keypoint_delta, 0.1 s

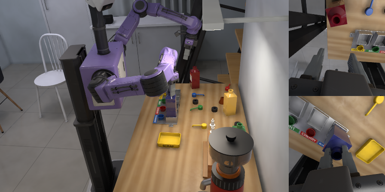R 69 722 1232, 0 100 0, 57 0 -82, 24. L 204 672 1592, -21 98 7, -30 0 -95, 54. Base. Camera 905, -5 51 86, 100 10 0

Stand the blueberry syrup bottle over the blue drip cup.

R499508500514499481487499520 L500500500 B500500500
